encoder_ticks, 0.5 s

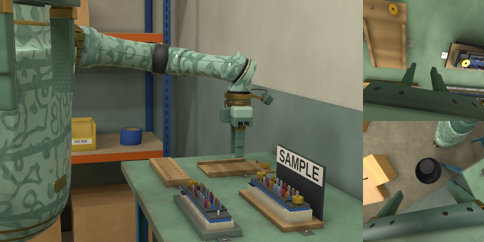R joints 19 136 -15 106 162 -94 29, 341 -482 337, 0 0 -100, 0 100 0, 110. L joints 84 53 -82 95 115 -106 -89, 508 301 88, 0 -1 -100, 28 -96 1, 38. Torso joints 321. Base. Camera 528 -878 384, -14 97 -18, 99 14 1
2261,3595,1873,3256,3893,974,2377,110,3002,2650,1113,3128,3360,847,1040,38,321,0,0,2048

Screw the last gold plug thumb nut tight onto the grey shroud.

2261,3595,1873,3256,3893,974,2377,110,3031,2652,1087,2960,3370,883,1448,38,321,0,0,2048
